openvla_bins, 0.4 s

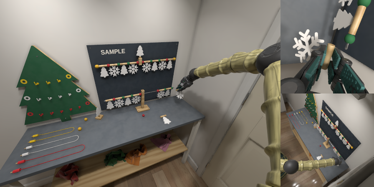R 372 -44 1023, -20 46 87, -28 -87 39, 15. Base. Head -6 30. Camera 654, 0 -86 -50

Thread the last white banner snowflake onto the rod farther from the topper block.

131 111 150 135 127 130 21 128 128 128 128 128
